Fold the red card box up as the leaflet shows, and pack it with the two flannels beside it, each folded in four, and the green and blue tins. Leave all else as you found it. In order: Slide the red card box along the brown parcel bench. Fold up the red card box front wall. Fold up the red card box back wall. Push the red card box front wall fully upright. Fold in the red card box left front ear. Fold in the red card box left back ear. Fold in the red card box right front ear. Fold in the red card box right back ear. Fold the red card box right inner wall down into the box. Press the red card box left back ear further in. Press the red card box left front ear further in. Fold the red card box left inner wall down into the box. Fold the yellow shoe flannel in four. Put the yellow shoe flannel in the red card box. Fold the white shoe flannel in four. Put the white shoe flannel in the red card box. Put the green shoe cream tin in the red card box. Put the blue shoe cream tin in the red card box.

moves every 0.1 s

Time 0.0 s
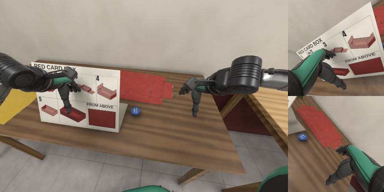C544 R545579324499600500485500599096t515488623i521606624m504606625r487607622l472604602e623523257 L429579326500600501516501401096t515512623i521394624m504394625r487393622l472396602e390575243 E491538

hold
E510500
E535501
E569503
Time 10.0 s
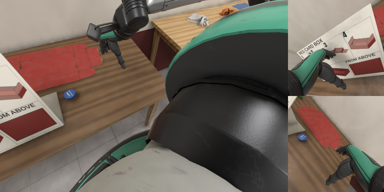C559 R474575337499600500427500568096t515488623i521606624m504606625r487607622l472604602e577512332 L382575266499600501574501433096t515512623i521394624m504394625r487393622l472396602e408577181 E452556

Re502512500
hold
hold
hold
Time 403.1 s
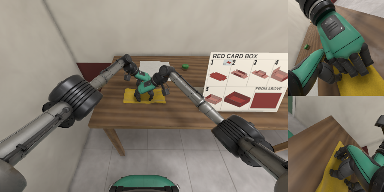C548 R499620352499600507400499498046t515517624i521577626m504577626r488578621l473579609e568580282 L500621373501600501400501496045t514483624i521423625m504423625r488422621l472420609e456554297 E500542

hold
hold
Lt500501501m500498501
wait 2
Le510491501
R500505499499500500500i501503500 Lt501501500
hold
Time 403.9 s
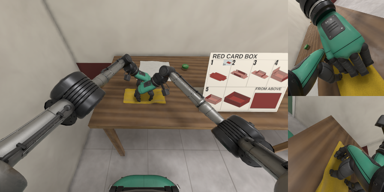C548 R499620352499600507400499498046t515517624i521577625m504577626r488578621l473579609e568580282 L500621373501600501400501496045t514483624i521423625m504423625r488422621l472420609e458551298 E500542

R500505499500500501500 Lm500497501
Li499499500
R501505500499499501500
R501505500t501501500
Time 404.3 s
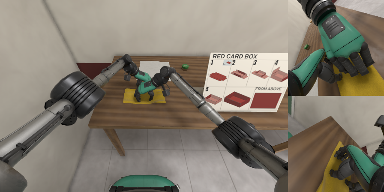C548 R499620352497600507400497497047t515516624i521578625m504577626r488578621l473579609e568580282 L500621373501600501400501496045t515483624i521423625m504423625r488422621l472420609e458551298 E500542

hold
Ri500501500
R500505500500500500500
Rt501501501i500500501
Li501500501
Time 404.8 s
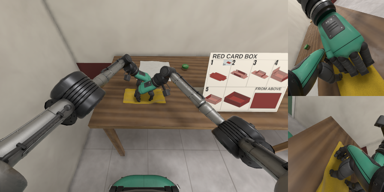C548 R499621352497600508400497497047t515516624i521578625m504577626r488578621l473579609e568580282 L500621373501600501400501496046t515483624i520423625m504423625r488422621l472420609e458551298 E500542

Lt501501501
Ri500500499 Li501500500
Rt500506500i500493500m500494500r500495500l500496500 Lt500495500i500506500m500505500r500505500l500505500
R501505500499500499500i500493500 Lt500494500i500507500
Ri500494500m500494500r500495500l500496500 Lm500506500r500505500l500505500
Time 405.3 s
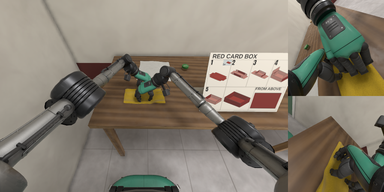C548 R499620352497600507400498497039t514519625i521574626m504573626r488574621l473576609e568580282 L500621373501600501400501496040t515481625i521427626m504426625r488426621l472424609e458551298 E500542

Rt501506499i500492499m500494499r500495500l500496500 Lt500494500i500507500m500505500r500505500l500505500
R501505500t501506499m500494499r500495500l500496500 Lt500494500i500508500m500505500r500505500l500505500
Ri500494500m500494500r500495500l500495500 Lt500494499i500508499m500505499r500505500l500505500
Rt500504500i500495500m500496500r500495500l500495500 Lt500493499i500508499m500505500r500505500l500505500
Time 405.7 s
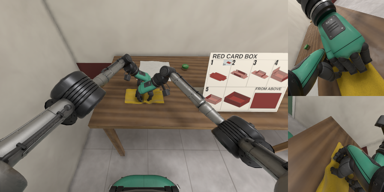C548 R499620352497600507400497497026t515525624i521567626m504565625r488567621l472570609e568580282 L500621373500600501400500496025t515475625i521436626m504433625r488433621l472431609e458551298 E500542

Rt500503500i500495500m500495500r500495500l500495500 Lt500494499i500507499m500505500r500505500l500505500
Rt500503500i500494500m500495500r500495500l500495500 Li500505500m500504500r500505500l500505500
Rt500504500i500494500m500495500r500495500l500495500 Lt500496500i500505500m500505500r500505500l500506500
Rt500504500i500494500m500495500r500495500l500494500 Li500505500m500504500r500505500l500506500
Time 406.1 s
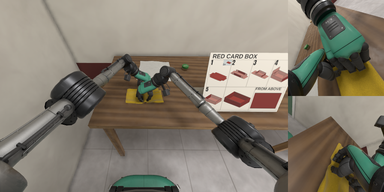C548 R499620352497600507400497497016t515529624i521561626m504559625r488561621l472564609e568580282 L500621373501600501400501496014t515470624i521442626m504440625r488439622l472438609e458551298 E500542

R501506500t500504500i500494500m500495500r500495500l500494500 Lt500497500i500505500m500504500r500505500l501506500
Rt500505500i500494500m500495500r500495500l500494500 L498505500t500496500i500506500m500504500r500505500l501506500
R502505500t500505500i500494500m500495500r500495500l500494500 Lt500496500i500506499m500504500r500505500l500506500
Rt500505500i500493500m500495500r500495500l500494500 Lt500495500i500506499m500504500r500505500l500506500
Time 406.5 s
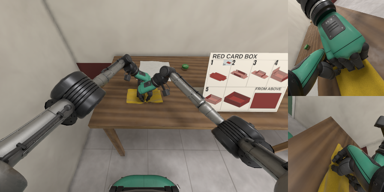C548 R499620352497600507400497497008t515532625i521555626m504554626r488555622l472557610e568580282 L500621373501600501400501496006t515467624i521448626m504444625r488445622l472445609e458551298 E500542

Rt500506500i500493499m500494500r500495500l501494500 Lt500495500i500505499m500504500r500505500l500506500
R502506501t501507499i500493498m500493499r500495500l501494500 Lt499494500i500505499m500504501r500505500
Rt501511497i500493498m500496498r500495500 Lt499499499i499502499m500504500r500505500
Rt503526490i499486494m500492495 Lm500505499
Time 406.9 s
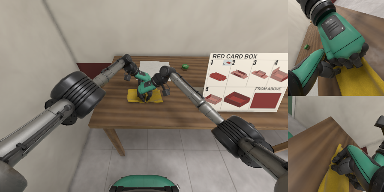C548 R499620352497600508400497497003t515533625i522551626m504552626r488549622l473549610e568580282 L500621373500600501400500496002t515466625i521449626m504449626r488452622l472451610e458551298 E500542

Rt505539481i497479490m501488493 Lt500489497i499506498m500502499
Rt505540479i496478489m501487493 Lt502474491i499514495m500505497
Lt504461482i498521490m500508495
Lt504459478i496523488m501510494
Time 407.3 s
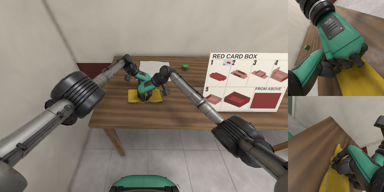C548 R499620353497600508400497497000t516537624i522549625m508551626r488548622l473549610e568580282 L500621373500600501400500496000t516464625i522449626m503450625r488453622l472451609e458551298 E500542

Lt504459478
Rt505539479
hold
hold
R502503500 L498501502e489510499
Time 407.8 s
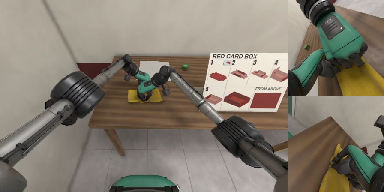C548 R499620353497600508400497497000t516537624i522549625m508551626r488548622l473549610e568580282 L500621373501600501400501496000t517463625i522449626m506449625r488453622l472451609e458551298 E500542

R501499500 L499497501e480517498
R501495501 L499493500
R500490500 L499489499500499500500
R500486498501501500500 L500487498
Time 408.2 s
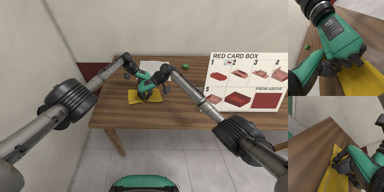C548 R499618352498600507400498497000t516537624i522549625m508551626r488548622l473549610e568579282 L500618372500600501400500495000t517462625i522448626m506449625r488453622l472451609e451557296 E500542

R500485498501501499500 L500486497501499500500
R499486498501501499500 L500485497
R498485498501501499500 L500485498501499500500
R499484497501501499500 L501484499
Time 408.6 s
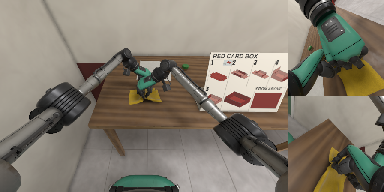C548 R499612352499600508400499498000t516537624i522549625m508551626r488548622l473549610e569578283 L500613372500600502400500494000t517462625i522448626m506449625r488453622l472451609e445560296 E500542

R499483497501501499500 L501484498500498500500e489498501
R499483497 L501482498
R499483497 L500482498501499500500
R499482497500501500500 L500482499
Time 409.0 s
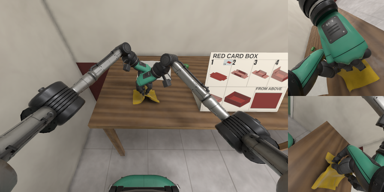C548 R499604350500600510400500499000t516537624i522549625m508551626r488548622l473549610e570577284 L500604371500600503400500492000t517462625i522448626m506449625r488453622l472451609e440559296 E500542

R499482498 L500483498
R500483498 L500482498
R500483497 L500483499
R500483498 L500484499
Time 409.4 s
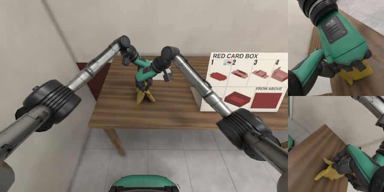C548 R499597350500600510400500500000t516537624i522549625m508551626r488548622l473549610e571575285 L500597370500600503400500492000t517462625i522448626m506449625r488453622l472451609e438557297 E500542

R500484498 L500484498
R499485498 L500485498
R499485498 L500485498
R500486498 L500486499
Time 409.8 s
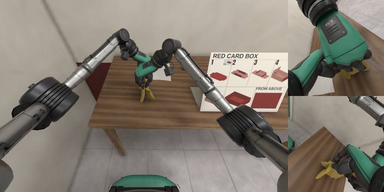C548 R499590349500600510400500500000t516537624i522549625m508551626r488548622l473549610e571573287 L500590369500600503400500492000t517462625i522448626m506449625r488453622l472451609e437555297 E500542

R500487498 L499488499
R500489499 L499489499
R500490499 L500490499
R500493499 L500494499
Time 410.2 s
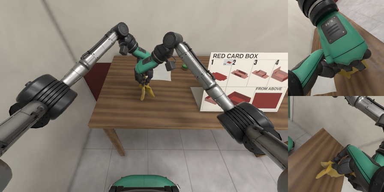C548 R499585348500600510400500500000t516537624i522549625m508551626r488548622l473549610e570571288 L500585369500600503400500492000t517462625i522448626m506449625r488453622l472451609e437554298 E500542

hold
hold
L500500500
hold
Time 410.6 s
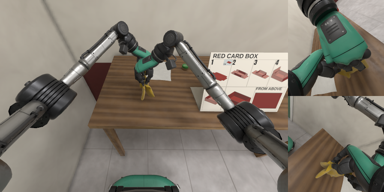C548 R499584348500600510400500500000t516537624i522549625m508551626r488548622l473549610e570571288 L500585369500600503400500492000t517462625i522448626m506449625r488453622l472451609e437554298 E500542

hold
hold
hold
hold
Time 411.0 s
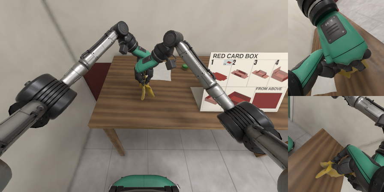C548 R499584348500600510400500500000t516537624i522549625m508551626r488548622l473549610e570571288 L500585369500600503400500492000t517462625i522448626m506449625r488453622l472451609e437554298 E500542

hold
hold
hold
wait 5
R500495496 L500494497
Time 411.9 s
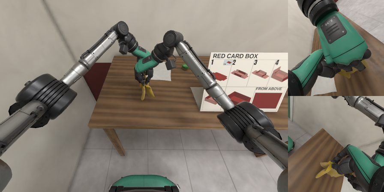C548 R499584348500600510400500500000t516537624i522549625m508551626r488548622l473549610e570571288 L500585369500600503400500492000t517462625i522448626m506449625r488453622l472451609e437554298 E500542

R500489492 L500489493
R500486490501500500500 L499486490
R500485488 L499485488
R500485486 L500485487
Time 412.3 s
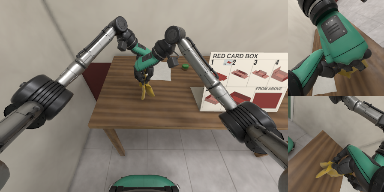C548 R499580345500599511400500500000t516537624i522549625m508551626r488548622l473549610e572570288 L500580366500600503400500492000t517462625i522448626m506449625r488453622l472451609e433554297 E500542

R500485485 L500485485
R500486483501500500500 L500486483
R499487481 L500487482e487501497
R499489480501500500500 L500489481e487501496
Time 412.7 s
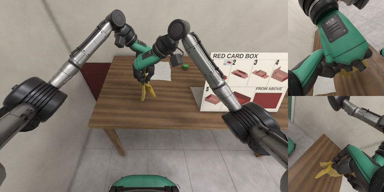C548 R499573337500599512400500500000t516537624i522549625m508551626r488548622l473549610e573570287 L500573358500600504400500492000t517462625i522448626m506449625r488453622l472451609e429555296 E500542

R500489480 L499489481501500500500
R500490479501500500500 L499491480
R499492479 L500492479501500500500
R499494480 L500493480
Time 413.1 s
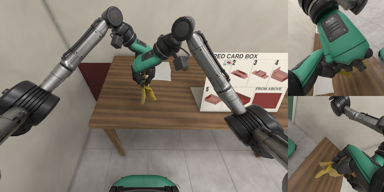C548 R498569329500599514400501500000t516537624i522549625m508551626r488548622l473549610e576572286 L500570349500600505400500492000t517462625i522448626m506449625r488453622l472451609e423557294 E500542

R500494481501500500500 L500495482
R500495483 L499496484501500500500
R500497485 L500497486
R500499490 L500499491
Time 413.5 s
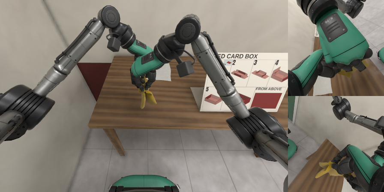C548 R498567322501599515400501500000t516537624i522549625m508551626r488548622l473549610e577573285 L500568342500600507400500492000t517462625i522448626m506449625r488453622l472451609e420558292 E500542

hold
hold
hold
hold
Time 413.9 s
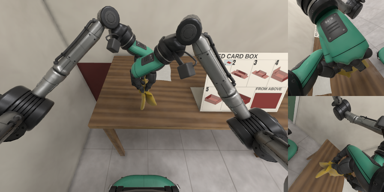C548 R499567321501599515400501500000t516537624i522549625m508551626r488548622l473549610e577573284 L500568341500600506400500492000t517462625i522448626m506449625r488453622l472451609e420559292 E500542

hold
hold
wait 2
B500498500
B499495501
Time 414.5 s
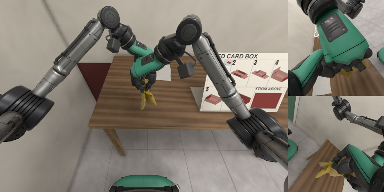C548 R499567321501599515400501500000t516537624i522549625m508551626r488548622l473549610e578573284 L500568341500600506400500492000t517462625i522448626m506449625r488453622l472451609e420559292 E500542

B499491501
B499488501
B499485501
B498483501
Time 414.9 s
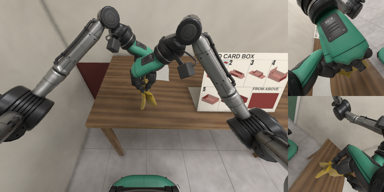C548 R499567321501599515400501500000t516537624i522549625m508551626r488548622l473549610e577573284 L500568341500600506400500492000t517462625i522448626m506449625r488453622l472451609e420559292 E500542

B498480502
B498477502
B497474503
B497472503
